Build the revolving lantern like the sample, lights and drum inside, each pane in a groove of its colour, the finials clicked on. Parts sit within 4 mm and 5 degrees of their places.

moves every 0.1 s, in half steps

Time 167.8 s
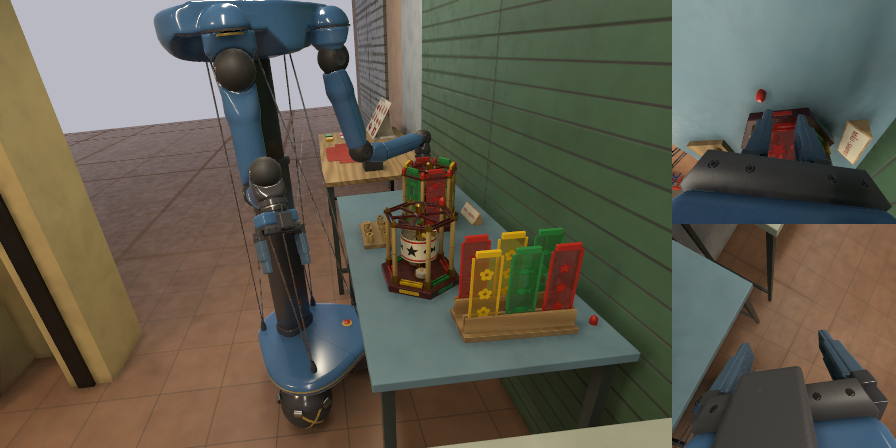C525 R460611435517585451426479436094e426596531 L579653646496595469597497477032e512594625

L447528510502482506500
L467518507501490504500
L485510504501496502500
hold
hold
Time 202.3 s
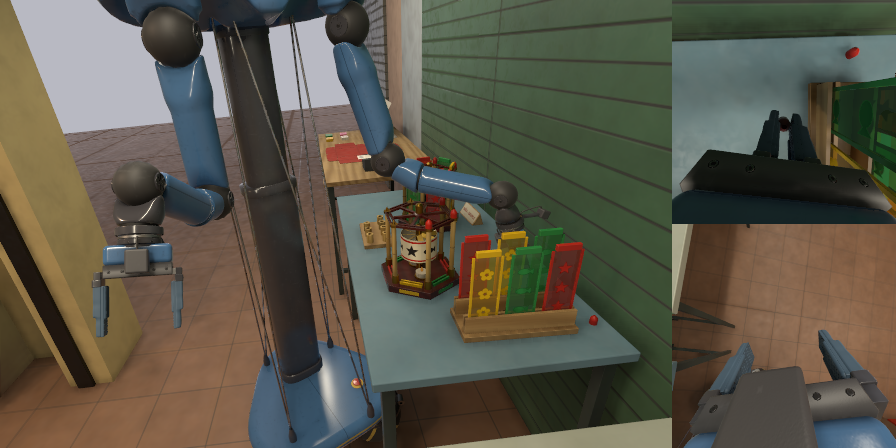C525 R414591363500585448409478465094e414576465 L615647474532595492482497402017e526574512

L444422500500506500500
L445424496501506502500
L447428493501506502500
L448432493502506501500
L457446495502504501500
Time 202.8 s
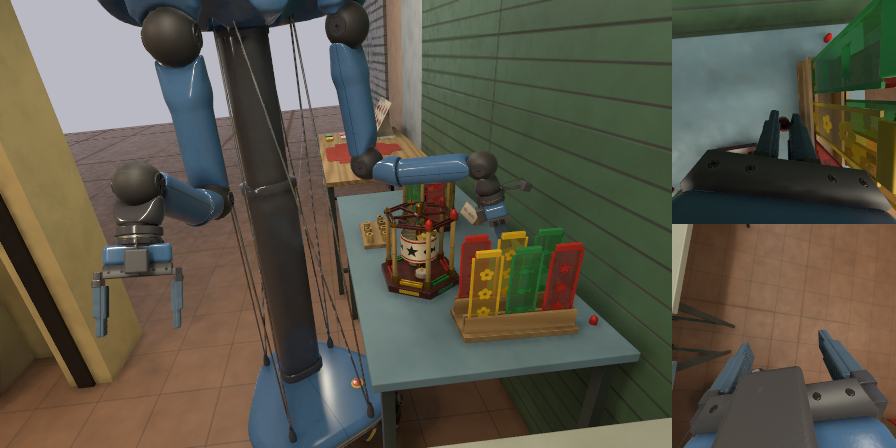C525 R414591363500585448409478465094e414576465 L600627473531595491477498403017e513576518

L470462496
L483480498501502502500
hold
hold
hold
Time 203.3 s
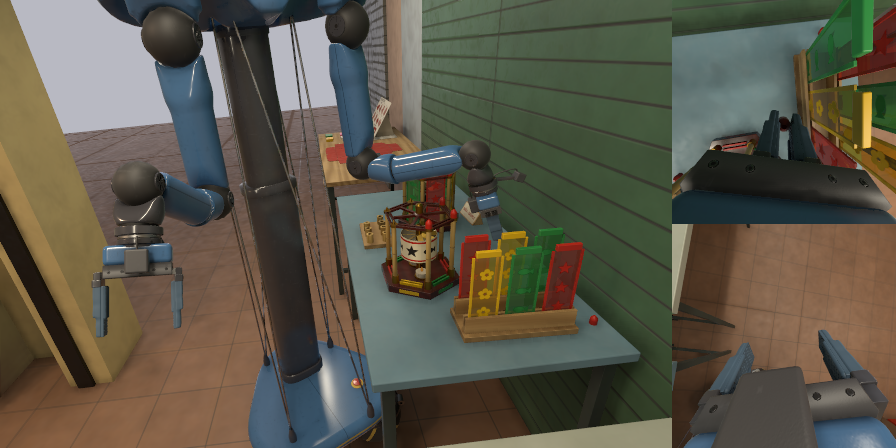C525 R414591363500585448409479465094e414576465 L596621473530595491475498403017e511576519

hold
B495502500
B487507500
B477512500
B469516499
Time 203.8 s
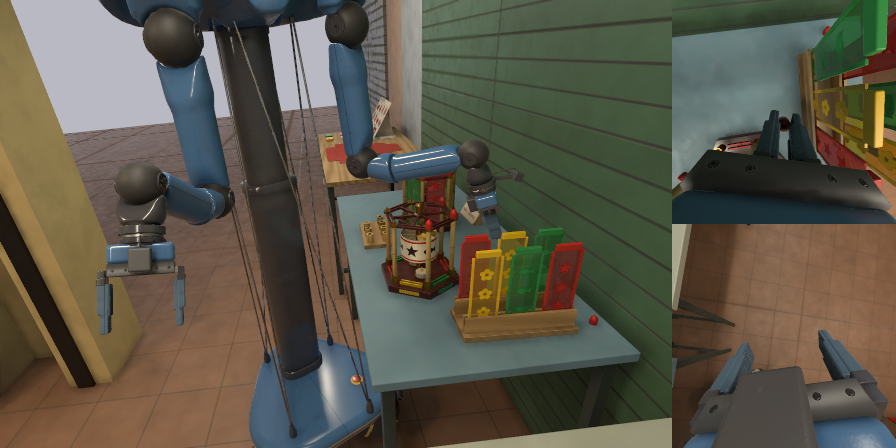C525 R414592367500586448409479465094e414576471 L596622477530595491475499403017e510576525

B461519499
B456522500
B453524500
B452525499
B452525499
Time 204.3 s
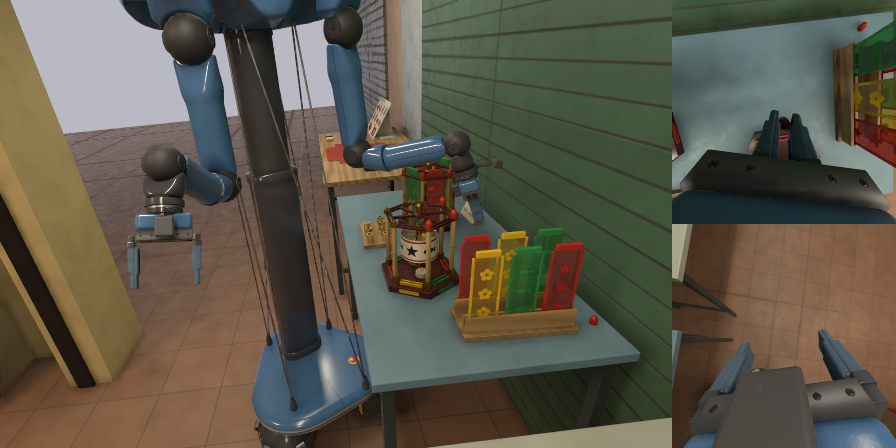C525 R411591397500585448409479465094e412576499 L593621506530595490475498403017e508576552

B454523499
B458521500
B463519500
B469516500
B477511499
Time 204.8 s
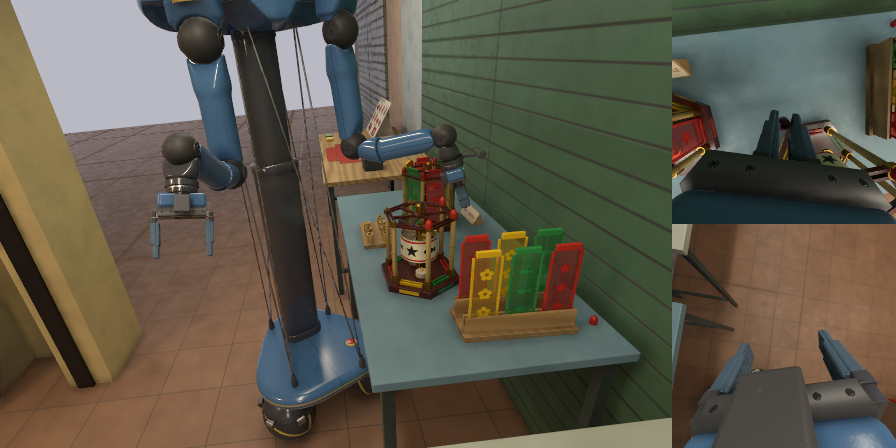C525 R409590422500585448409478466094e410576524 L591621531530595490475498403017e506576577

B486507500
hold
hold
hold
hold
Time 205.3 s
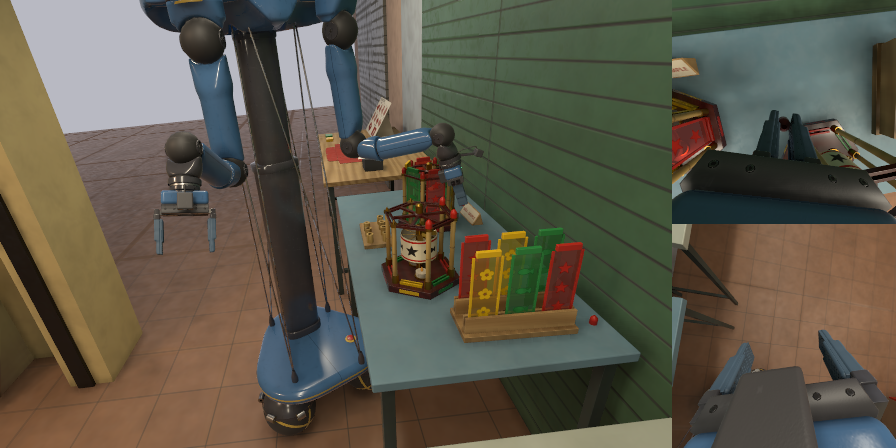C525 R409591425500585448409478465094e409576527 L591621534530595490475498403017e506576581

hold
hold
L481488505 B500500500
L461478500500502500500
L437468496502504499500
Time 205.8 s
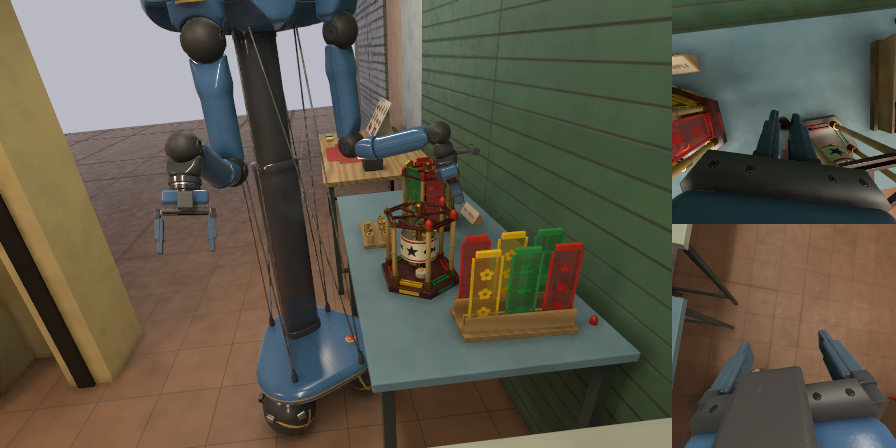C525 R409591426500585448409478465094e409576527 L588620534530595490475498403017e503576582

L420460494502506499500
L412456494502508499500
L411454490502506501500
L408460481501506502500
L409468470500508500500
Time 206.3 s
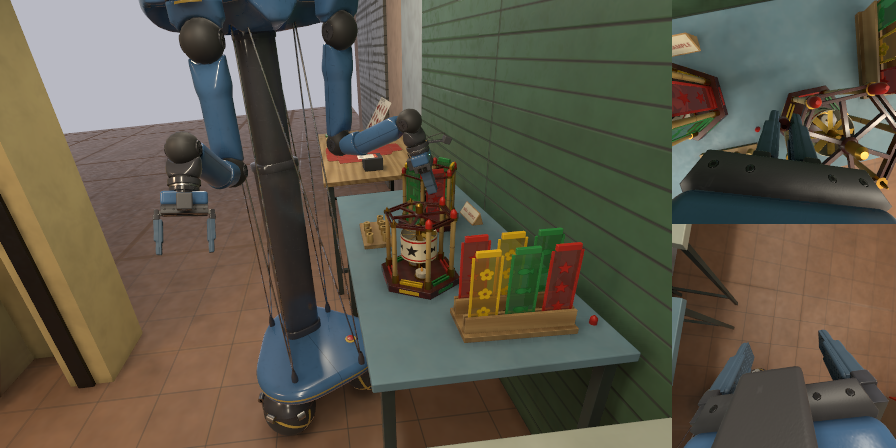C525 R409591425500585448409479466094e409576527 L563607531530595490469500405017e493576592

L409476460500510500500
L408484456501508502500
L406490457499508502500
L405494461499510502500
L415494469501510502500
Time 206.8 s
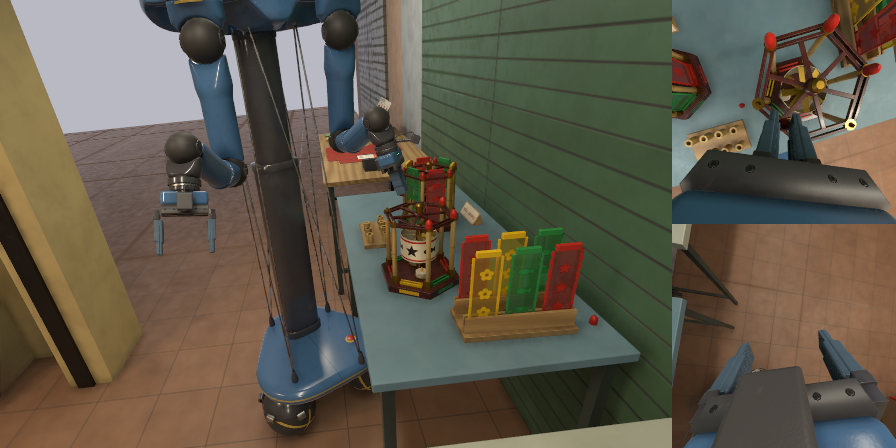C525 R409591425500585448409479465094e409576527 L538603520530595487461500408017e497575599

L431498475501508502500
L459512484
L483524492499504502500
L495522497
L500512500500500500500
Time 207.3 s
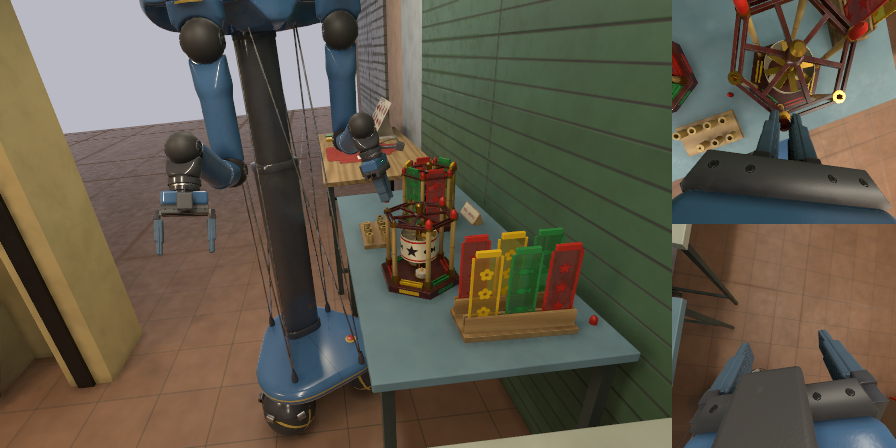C525 R409591425500585448409479465094e409576527 L528606516528595486456499410017e499575600

L500506500
hold
hold
hold
hold
L502502499
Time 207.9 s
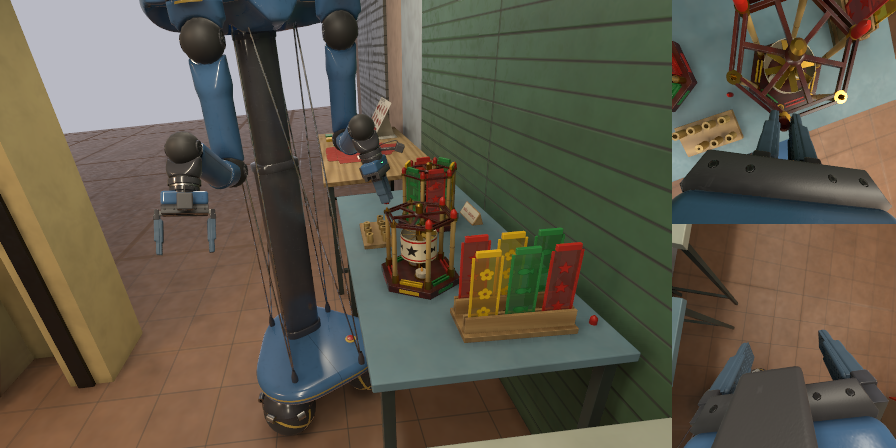C525 R409591425500585448409479465094e409576527 L528607516528595486456500410017e499575600

L501506498
L501508496
L501508498
L500510500
L500510500
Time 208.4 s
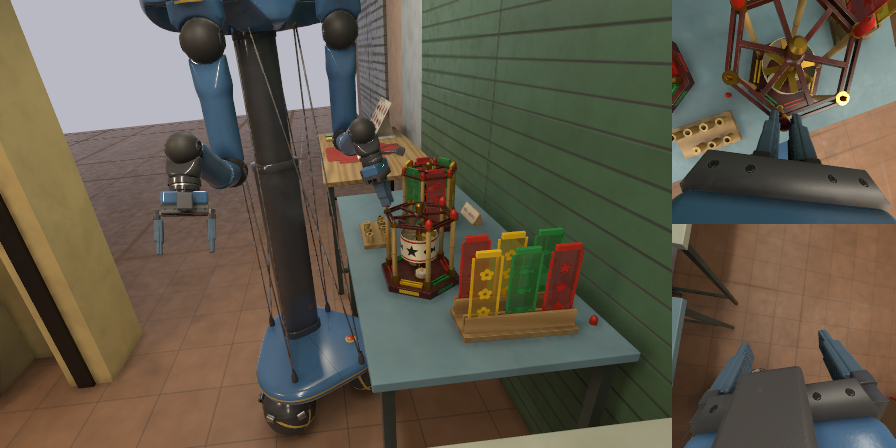C525 R409591425500585448409479465094e409576527 L528609515528595486456500410017e499575600

L500510500
L500510500
L500510500
L500510500
L500510500
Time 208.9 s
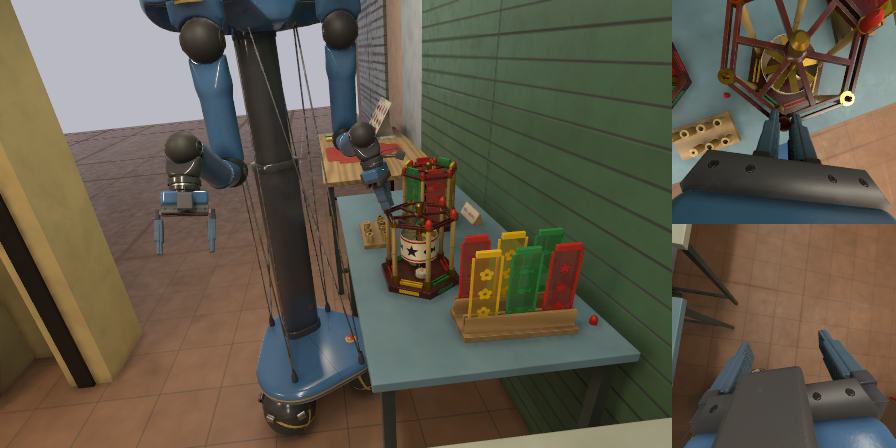C525 R409591425500585448409479465094e409576527 L528612515528595486456500410017e499575600

L500510500
L501512502
L501516502
L501522502
L501524502
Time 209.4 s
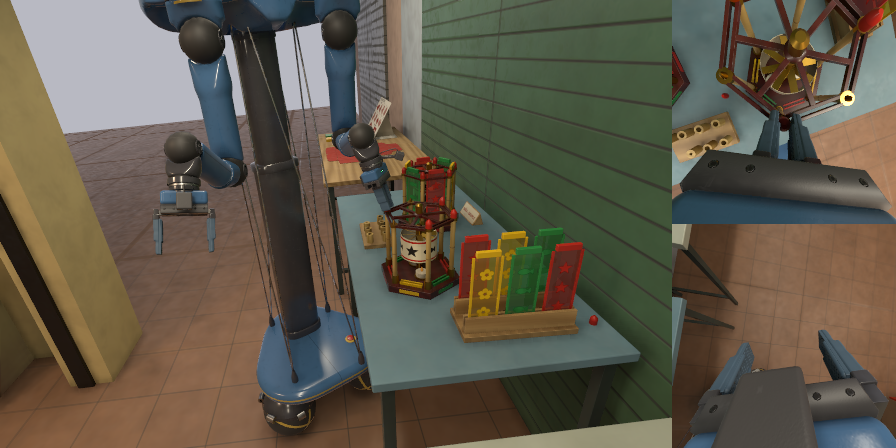C525 R408591425500585448409479465094e409576527 L528613515529595485456499410017e499575601

L502500501
hold
hold
hold
hold
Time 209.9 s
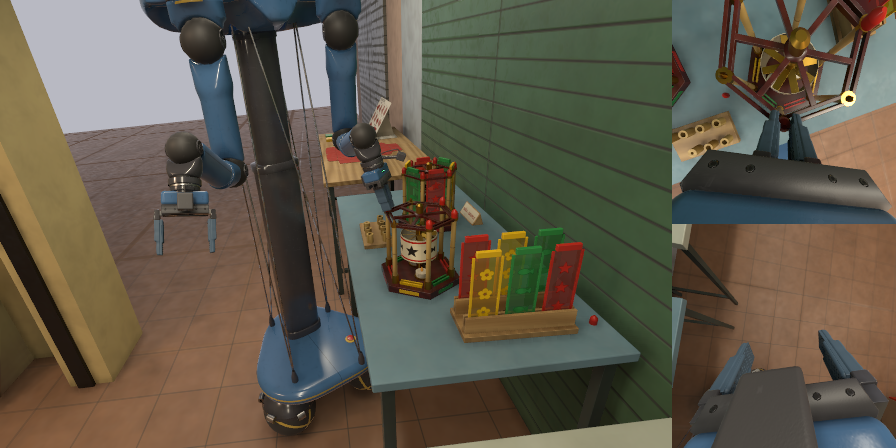C525 R409591425500585448409478465094e409577527 L528613515528595486456500410017e499575600

L498498501499500498500
L500498500499500498515
L501500502500500500500
hold
hold
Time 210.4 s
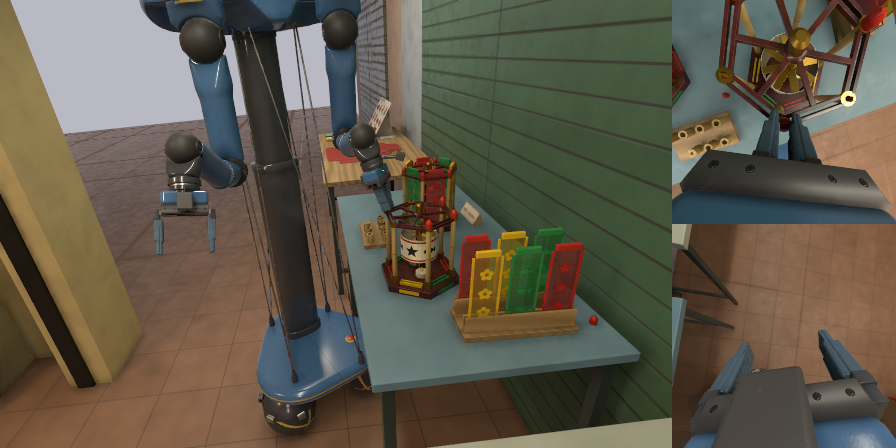C525 R409591425500585448409479465094e409576527 L528613515528595486456499410017e499575601

hold
hold
hold
hold
L494480502
L489462505
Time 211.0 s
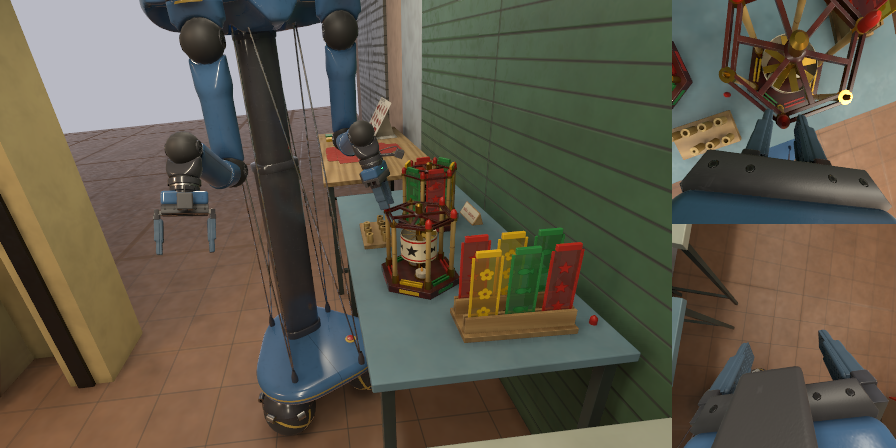C525 R409591425500585448409479465094e409576527 L527611516528595486456500410032e499575601

L486452508
L487454512500498500500
L496474532499490496500
L508502554500480492500
L518534568499476490500
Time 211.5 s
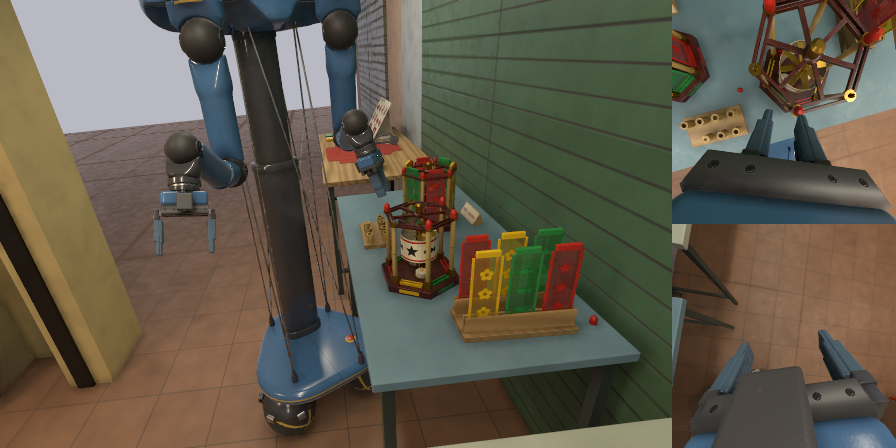C525 R409591425500585448409479465094e409576527 L526604525534594488466501406032e499574606

L523558572499476488500
L527576563499476488500
L527586549499478490500
L530590542499478490500
L529590540497478490500
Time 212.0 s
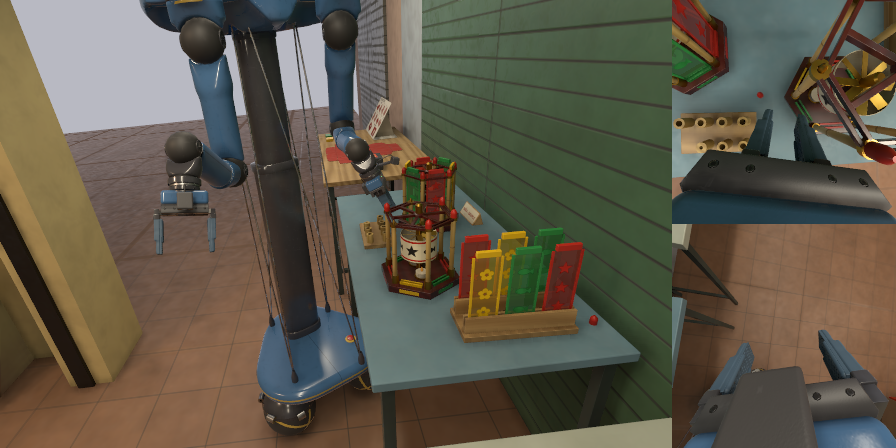C525 R409591425500585448409479465094e409576527 L533624539544590496486502401032e496568620

L529590538497478490500
L527590540499478490500
L527588538497480490500
L527584538498482492500
L521570532498484494500
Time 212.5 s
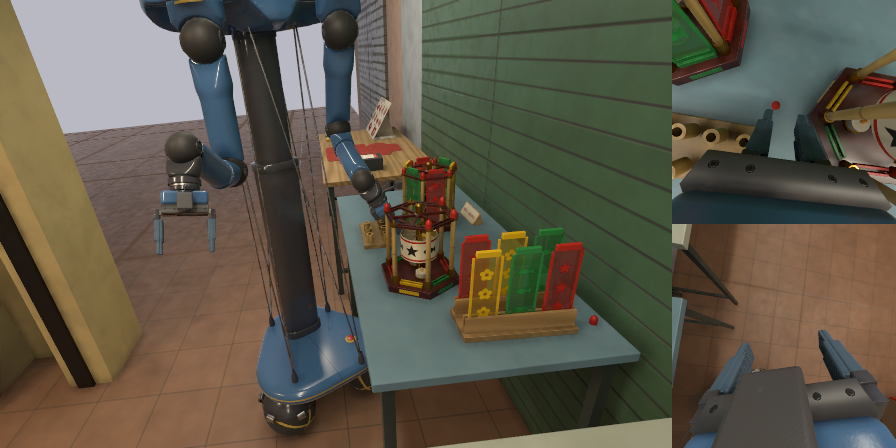C525 R409591425500585448409479465094e409576527 L541649550552586504506501400032e492569619

L516552523498486494500
L510532514
L504516509499496498500
hold
hold
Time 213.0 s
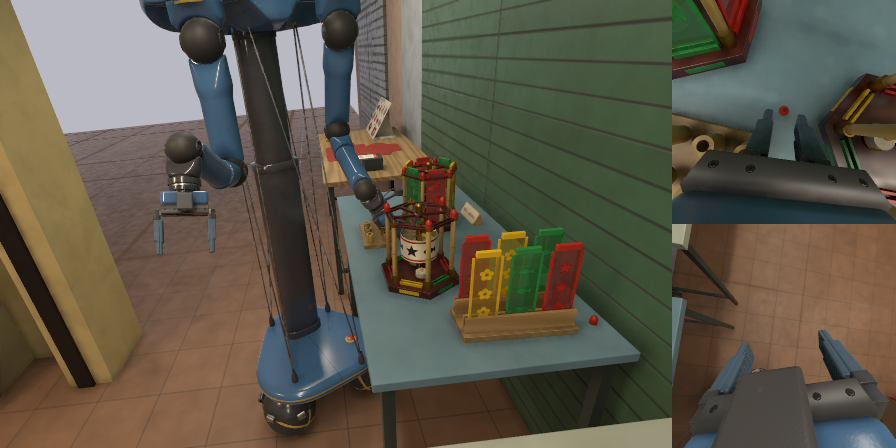C525 R409591425500585448409479465094e409576527 L544658553554584507513500401032e491570616

hold
hold
hold
L510512499
L519526501
L521530503
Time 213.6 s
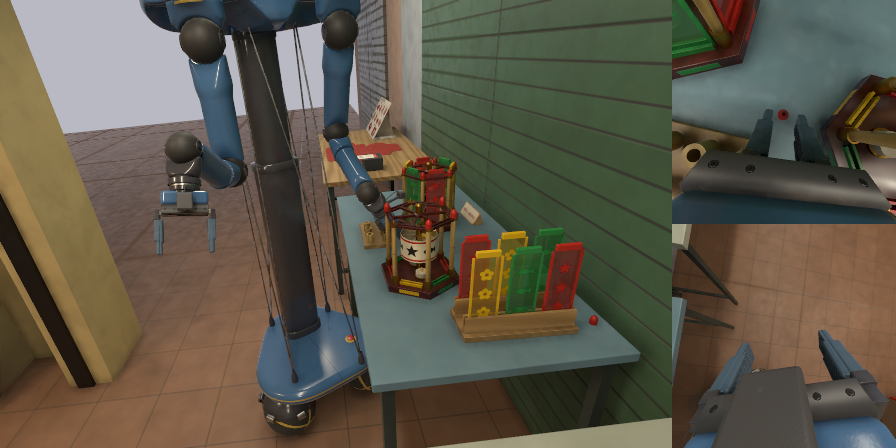C525 R409591425500585448409479465094e409576527 L546661553554584507513500401032e490570614

L521530503
L517526502
L513520503
L507512502
hold
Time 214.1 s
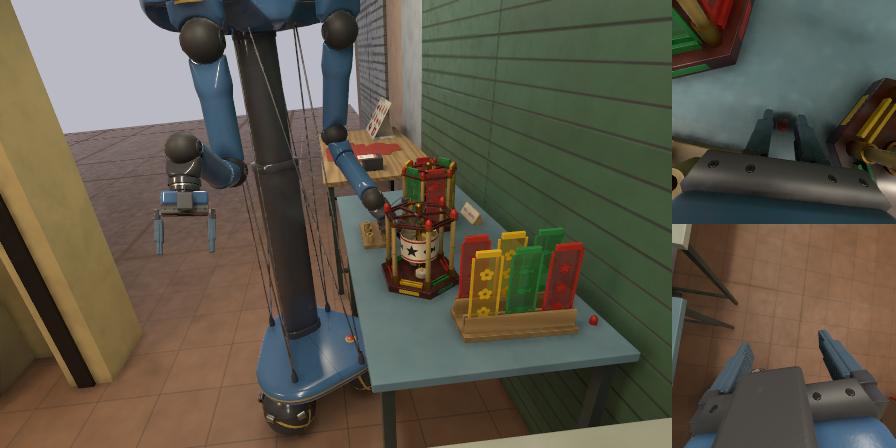C525 R409591425500585448409479465094e409576527 L550667554554584507513500401032e489572609

hold
L500498500500500500468
hold
L500500500
hold
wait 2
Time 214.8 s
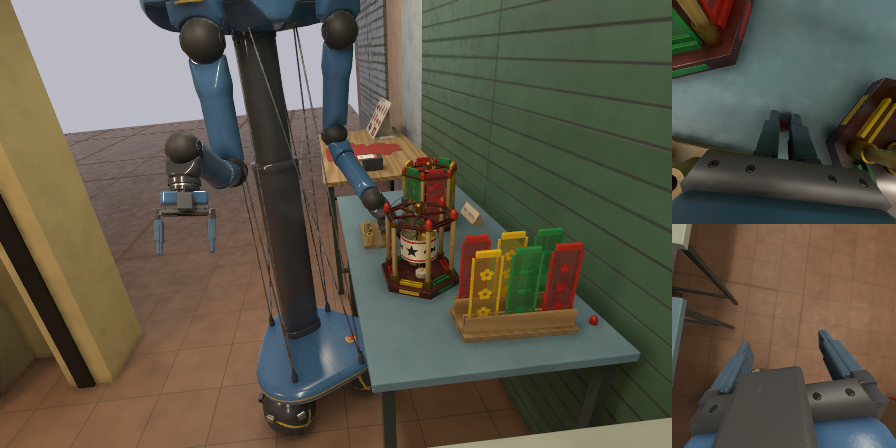C525 R409591425500585448409479465094e409576527 L550667554554584507513500401017e489572609

hold
hold
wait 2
L500480500
L500456500499502498500
L495436495501504498500
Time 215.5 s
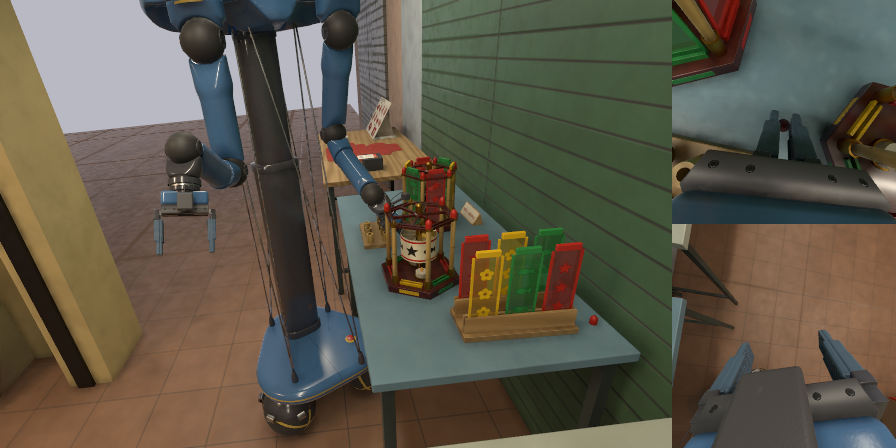C525 R409591425500585448409479465094e409576527 L550660554554584506512500401017e488571611

L491420490502506499500
L485408481502506499500
L478404473501506498500
L473402470502508499500
L471402468502508499500
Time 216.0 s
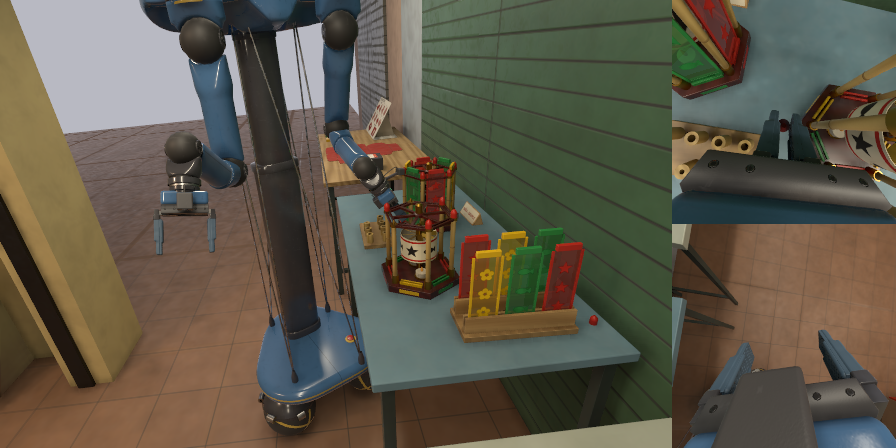C525 R409591425500585448409479465094e409576527 L544634547555583504505501400017e491568620

L472404464502506499500
L473406460500506500500
L477410450500508500500
L482414441500508500500
L487424427500508500500
